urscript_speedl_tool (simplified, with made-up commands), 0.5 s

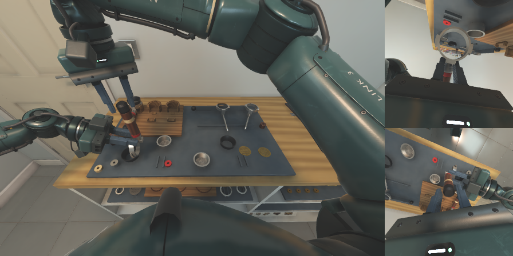R -173 177 264, -2 100 3, -83 0 -55, 34. L -183 307 267, 89 43 13, -14 -1 99, 20. Base. Camera 457, 0 70 72, 100 0 0

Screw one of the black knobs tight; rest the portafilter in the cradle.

right: speedl(in_tool([0.000, -0.001, 0.000, -0.01, 0.01, -0.62]), a=5)
right: rq_move(255)
left: speedl(in_tool([0.000, 0.000, 0.000, 0.00, 0.00, 0.00]), a=5)
left: rq_move(255)
set_base([0.000, 0.000, 0.000])
